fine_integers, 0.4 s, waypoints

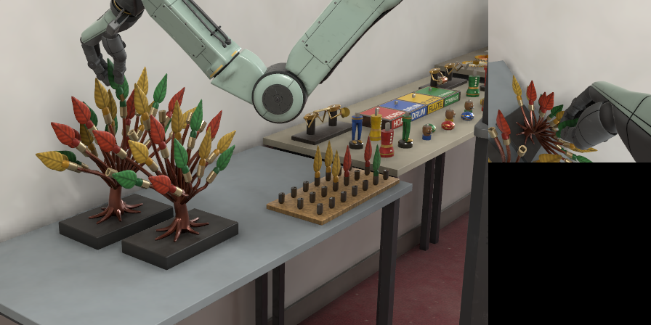R 692 90 396, 1 -36 -93, 100 -4 3, 1, tips 20 47 149, 31 67 150, 9 67 150, -14 51 68. Camera -334 1429 780, 45 -83 -33, -88 -47 -1
69241,8953,39607,20628,19646,-3527,110,1968,4691,14860,3073,6707,15007,851,6716,14959,-1357,5147,6763

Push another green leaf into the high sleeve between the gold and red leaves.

66900,13300,35226,20854,17726,-4740,0,2066,5679,14557,2989,6285,14856,808,6326,14762,-1352,5063,6810
